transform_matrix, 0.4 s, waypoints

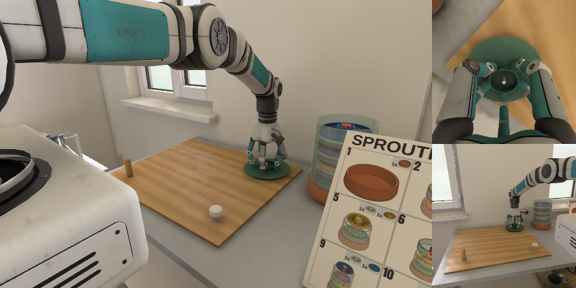R 778 160 38, 0 0 -100, 0 100 0, 54, tips 0 -34 148, 32 -10 148, 21 28 148, -21 28 148, -33 -11 148. Base. Camera 81 -272 434, 67 64 -36, 67 -74 -6
matrix: -1.000 0.001 0.001 0.778 0.001 1.000 -0.001 0.160 -0.001 -0.001 -1.000 0.038; gripper: 0.054; thumb: 0.000 -0.034 0.148; index: 0.032 -0.010 0.148; middle: 0.021 0.028 0.148; ring: -0.021 0.028 0.148; little: -0.033 -0.011 0.148
base: 0.000 0.000 0.000

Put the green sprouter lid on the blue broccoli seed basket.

matrix: -1.000 0.001 0.001 0.778 0.001 1.000 -0.002 0.160 -0.001 -0.002 -1.000 0.054; gripper: 0.037; thumb: 0.000 -0.024 0.142; index: 0.016 -0.005 0.141; middle: 0.011 0.014 0.140; ring: -0.011 0.015 0.141; little: -0.018 -0.006 0.141
